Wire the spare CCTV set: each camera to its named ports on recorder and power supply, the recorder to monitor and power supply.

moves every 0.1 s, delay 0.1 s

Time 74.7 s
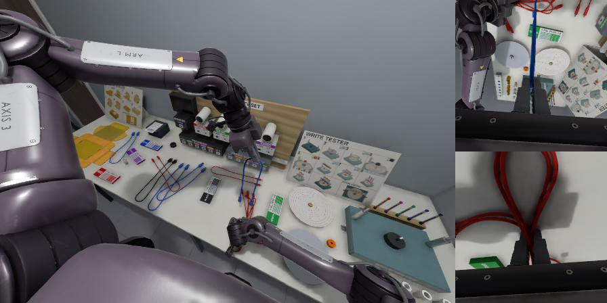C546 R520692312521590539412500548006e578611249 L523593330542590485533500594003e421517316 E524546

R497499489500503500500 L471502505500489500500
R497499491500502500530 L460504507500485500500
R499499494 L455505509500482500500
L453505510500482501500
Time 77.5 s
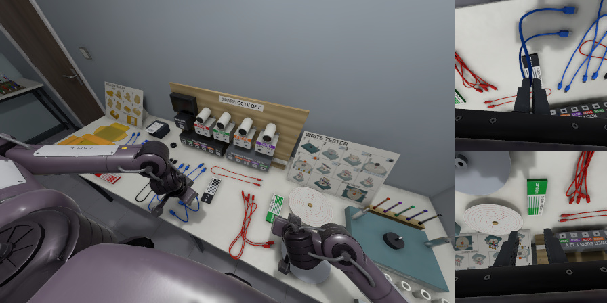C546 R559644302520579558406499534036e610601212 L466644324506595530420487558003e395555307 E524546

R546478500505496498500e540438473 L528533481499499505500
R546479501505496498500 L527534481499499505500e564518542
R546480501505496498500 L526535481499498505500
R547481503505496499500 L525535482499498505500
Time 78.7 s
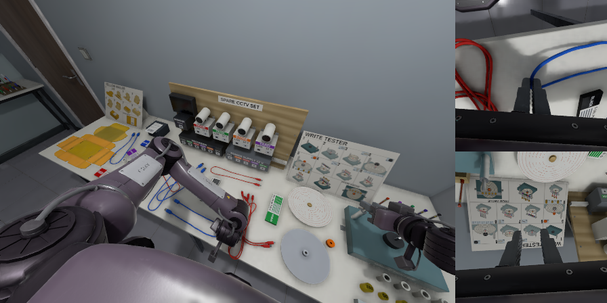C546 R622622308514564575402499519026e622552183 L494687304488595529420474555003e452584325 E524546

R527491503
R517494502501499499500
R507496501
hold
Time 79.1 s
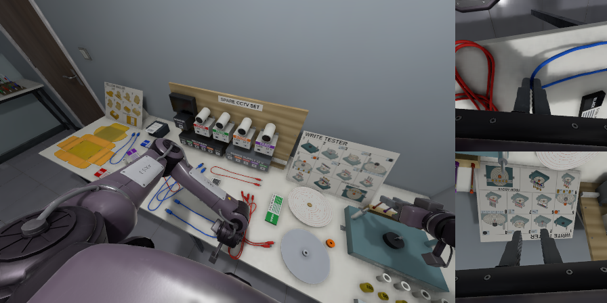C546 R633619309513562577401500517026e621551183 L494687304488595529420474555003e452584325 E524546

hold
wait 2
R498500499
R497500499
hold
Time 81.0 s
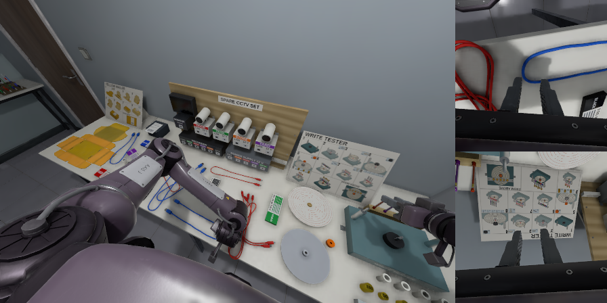C546 R633619309513562578401500517026e621551183 L494687305491595529421475556026e451584325 E524546

L498473509499507494495e473475509
L500473517499510493500e466470507
L502476526499513492500e461467502
L505480531499515492500
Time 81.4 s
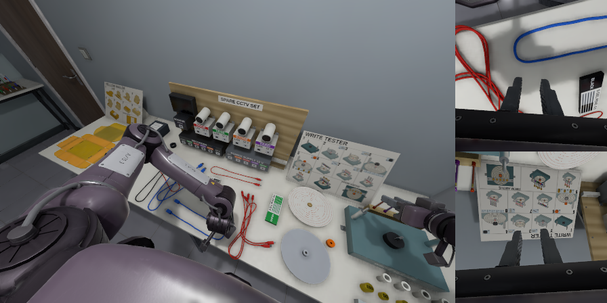C546 R633618309513562578401500516026e622551183 L495674313506596527428485568026e434569329 E524546

L506482534500515492500
L506483534501516492500
L506483534501516492500
L507482535501516492500e477483491
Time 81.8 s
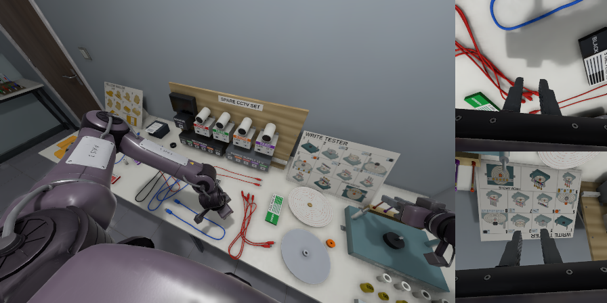C546 R633618309513562578401500517026e622551183 L498666328523594524445493583021e418560325 E524546

L507482535500516492500
L506483534500516492500
L505483533501516492500
L505483531501515492500
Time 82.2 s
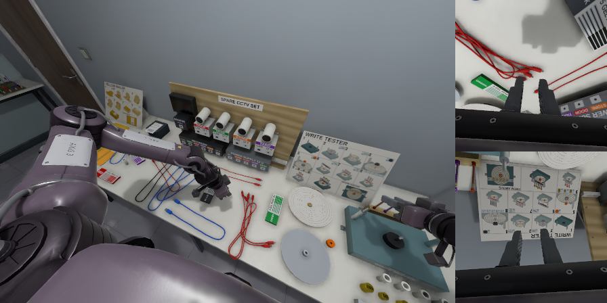C546 R633619309513562578401500517026e622551183 L501659343540590516467498594021e411555321 E524546

L505485528500513493500
L503489520500509495500
L502492512500506497500
L500496505
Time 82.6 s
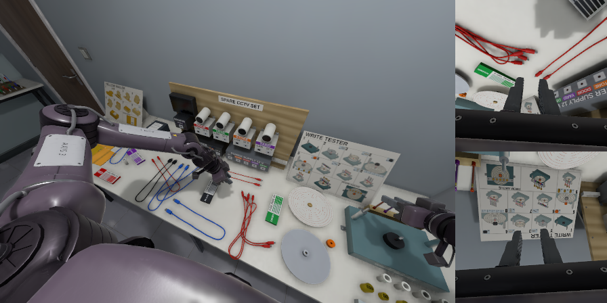C546 R633618309513562577401500517026e622551182 L503654353549587509482500598021e410554321 E524546

Le503498502
L499500499
hold
hold
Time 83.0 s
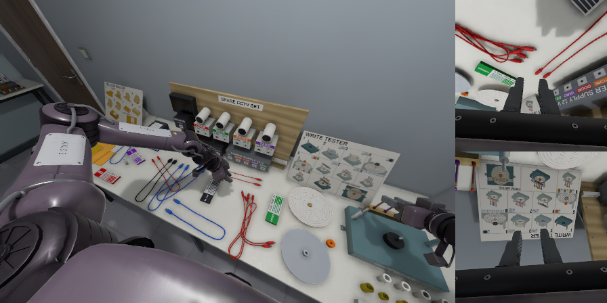C546 R633618309513562578401500517026e622551182 L504654353549587509482500598021e411553321 E524546

hold
hold
L500500499
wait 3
L499500500
R499498499 L499502500
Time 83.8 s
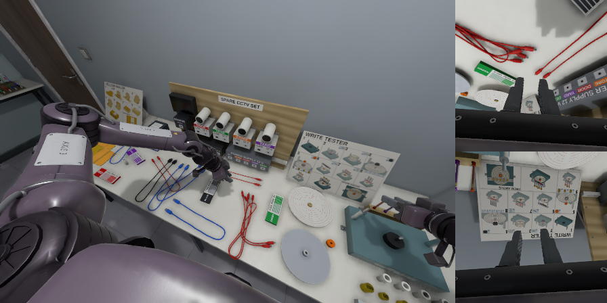C546 R633618309513562578401500517026e622551182 L504654353549587509482500598021e411553321 E524546

Re500507500 L499505499e502505501
Re500510499 L499508499e501509501
Re499511499 L499510499e501512501
Re499512499 L499512500e501514501
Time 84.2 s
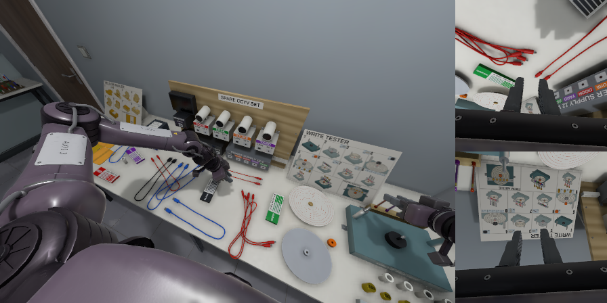C546 R633614309513562578401500517026e621550182 L504654354549587509482500598021e411553321 E524546

Re499514499 L499515499e502516501
R499498499e499516498 L499517499e502518501
Re499518498 L499518499e502520501
Re500520499 L499519499e502521501
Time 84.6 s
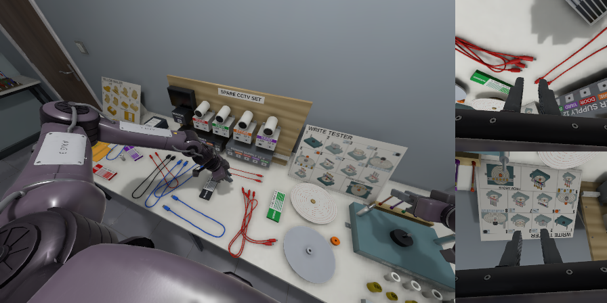C546 R633606309513562578401500517026e621547180 L504653354549587509482500598021e411552321 E524546

Re500521499 L499520499e502521501
R499499499e500521500 L499520500e502521501
Re500521500 L499519500e502520501
Re501521501 L499518499e502519501
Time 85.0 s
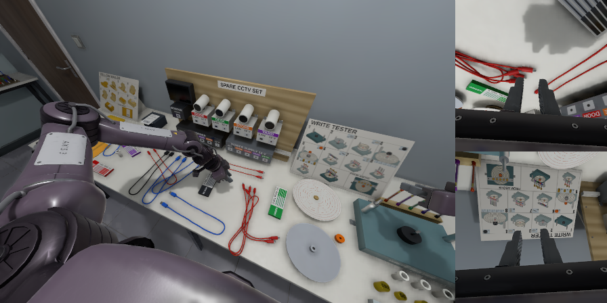C546 R633598309513562578401500517026e620545180 L504654354549587509482500598021e411551321 E524546

Re501521501 L499517499e502518501
Re501519502 L499516499e502517501
R499500499e502518502 L499513499e502515501
Re502516502 L499511499e502512501
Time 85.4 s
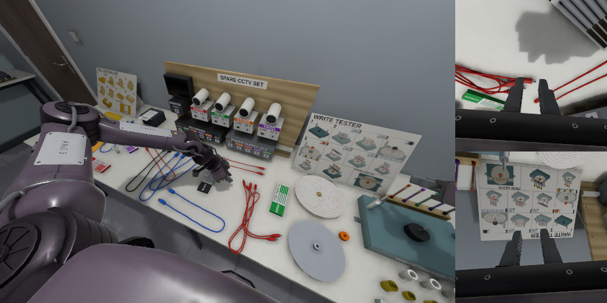C546 R633590309513562577401500517026e620546179 L504653353549587509482500598021e411553321 E524546

Re502512503 L499508500e502509501
Re501510503 L500506500e502507501
hold
hold
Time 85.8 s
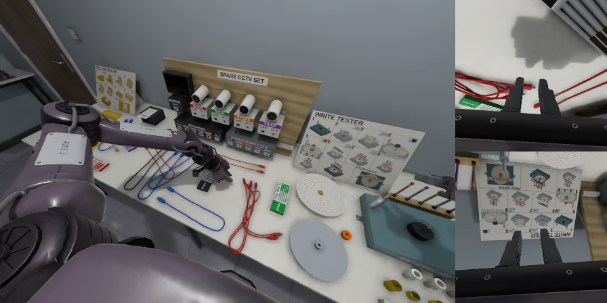C546 R633587309513562577401500516026e620546180 L504654354549587509482500598021e411552321 E524546

hold
hold
L496495504500499501497
R499500499 L492489511500497503500
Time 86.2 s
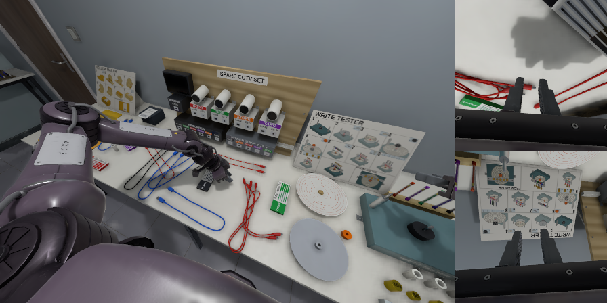C546 R633587309513562578401500517026e620546180 L503653354548587509481500598021e411552321 E524546

L487482520499494505500
L482479528498492506500
L477482535497491507500
L474487540497490508500
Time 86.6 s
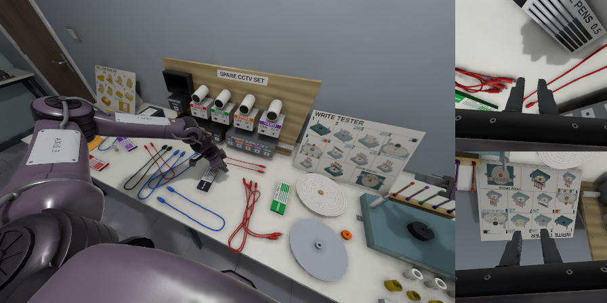C546 R633587309513562578401500517026e620546180 L496645367539591512470500595018e411548322 E524546

L472492542497489508500e517491509
L472498541497489508500e522493511
L473504540497489508500e524500512
L474511538497488507500e529506513
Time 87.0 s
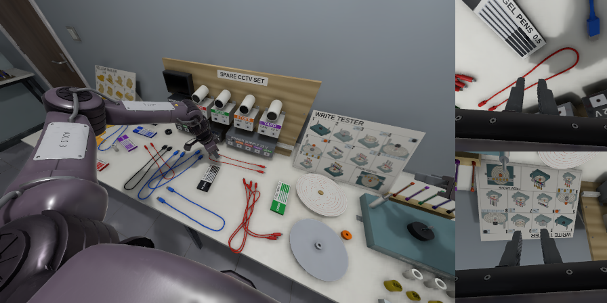C546 R633587309513562578401500517026e620546180 L484644386526596513454500589018e420546326 E524546

Re501504502 L477517534498489505500e529510512
L481520528498491504500
L486517520499494503500
L491511513500496502500
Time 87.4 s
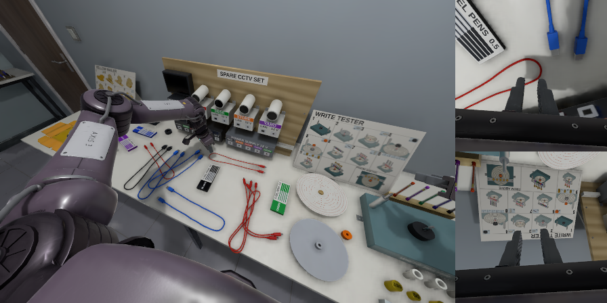C546 R633587309513562577401500517026e620546179 L476652398518598512443500582018e431551329 E524546

L495506505
L498501500
hold
hold
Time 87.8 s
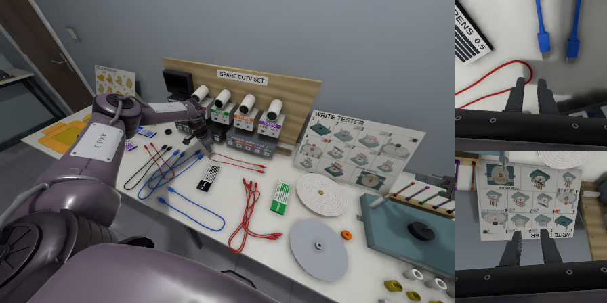C546 R633587309513562578401500517026e620546179 L475653400517598512441500581018e432552330 E524546

hold
hold
L501502500500498500500
L502506501500495500500
L503509503500492499500
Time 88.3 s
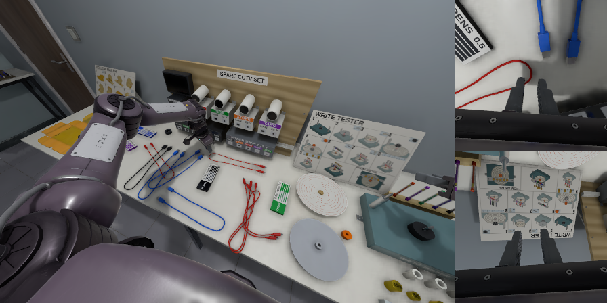C546 R633587309513562578401500517026e620546179 L475655401516598513438500579018e433553330 E524546

L504511503500492499500
L503512502500494500500
L501512501500496500500
L501510500500498500500
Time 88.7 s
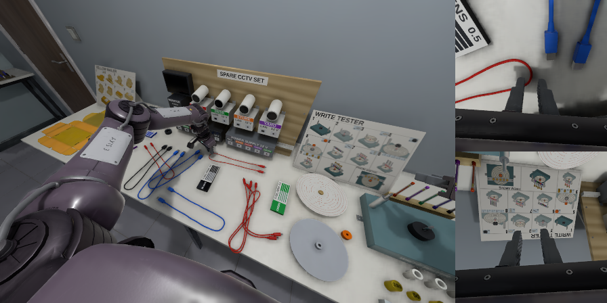C546 R633587309513562577401500517026e620546179 L477660402515598514431500572018e437558331 E524546

L500508500
L499505499
hold
hold
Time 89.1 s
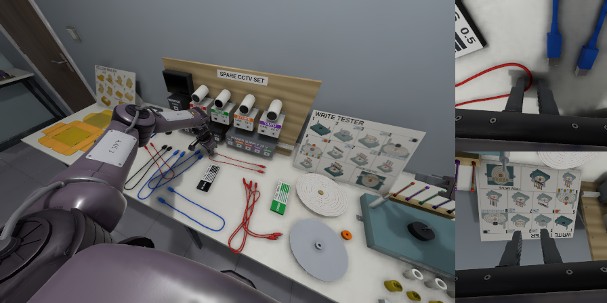C546 R633587309513562578401500517026e620546179 L477663402515598514431500572018e438560331 E524546

L499499498500500500482
hold
hold
hold
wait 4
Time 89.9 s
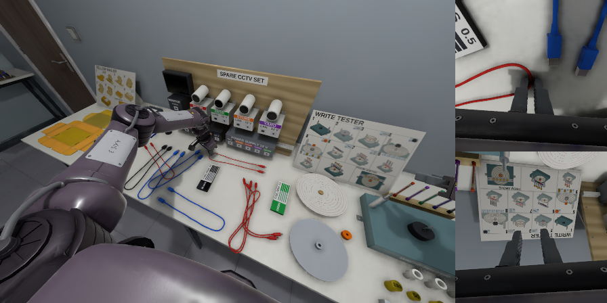C546 R633587309513562578401500517026e620546179 L477663402515598514431500572002e438560331 E524546

hold
hold
hold
hold
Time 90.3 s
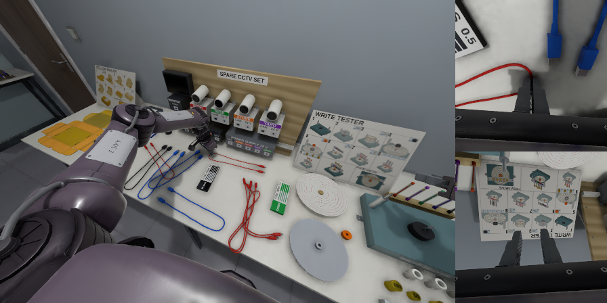C546 R633587309513562578401500517026e620546179 L477663402515598514431500572002e438560331 E524546

hold
hold
hold
hold
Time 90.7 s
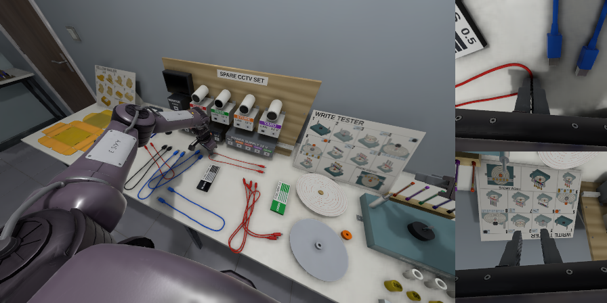C546 R633587309513562578401500517026e620546179 L477663402515598514431500572002e438560331 E524546

L500498499
hold
hold
hold
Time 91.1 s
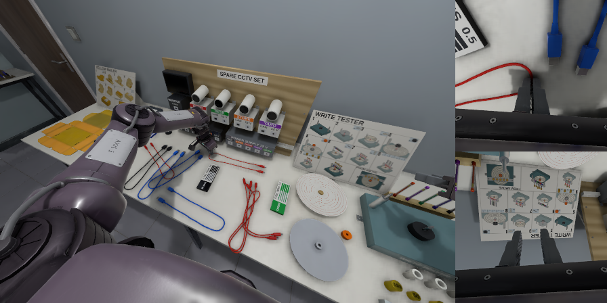C546 R633587309513562578401500517026e620546179 L477663402515598514431500572002e438559331 E524546

L499492498
L498482497501499500500
L496471494501498500500
L494465489500497500500e482476498
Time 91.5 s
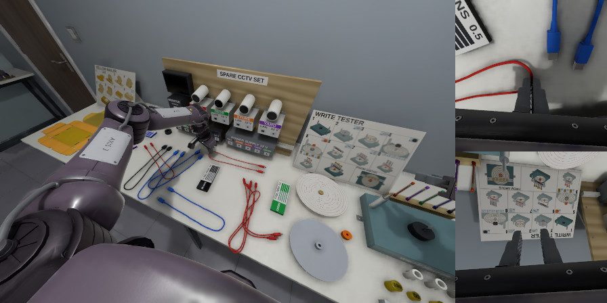C546 R633587309513562578401500517026e620546179 L476655401515598516429499571002e433555330 E524546

L490464479499495500500e472476493
L485469469499492500500e464483487
L481480461499489500500e458490482
L479492457499488500500e460498480
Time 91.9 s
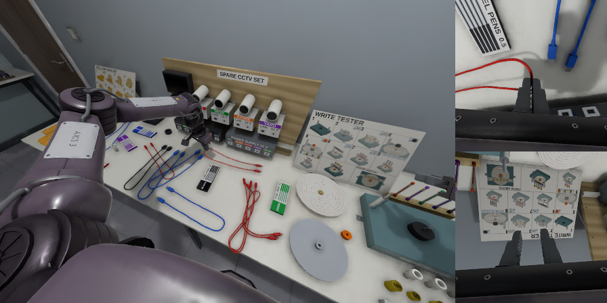C546 R633587309513562578401500516026e620546179 L471642389513598517421500562002e416546324 E524546

L479501456500488500500e464503479
L479508456500488500500e469503479
L480512456499488500500
L480514457499488500500
